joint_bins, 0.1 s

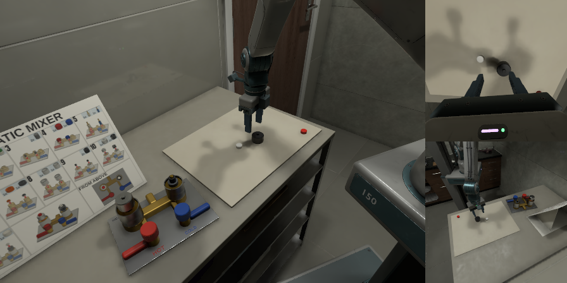R joints 52 47 -24 106 34 34 -41, 226 -472 92, 1 -1 -100, -84 -54 0, 57. Torso joints 605. Base. Camera 542 142 571, -21 -76 -62, -94 32 -8

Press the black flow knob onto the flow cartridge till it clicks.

132 131 130 128 129 126 124 132 128 128 128 128
